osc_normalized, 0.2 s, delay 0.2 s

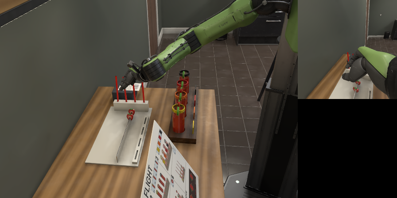R 361 -647 1070, 29 -61 -74, -86 -51 8, 9, tips 15 30 125, 15 64 126, 7 43 74, -10 40 66. Base. Camera 1139 -11 1644, -70 -46 -55, -51 86 -6

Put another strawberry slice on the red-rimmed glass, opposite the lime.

[-0.063, 0.004, -0.304, 0.142, 0.064, -0.100, 0.81, 0.000, 0.000, 0.000, 0.000, 0.000, 0.000, 0.000, 0.000, 0.000, 0.000, 0.000, 0.000, 0.000, 0.000, 0.000]
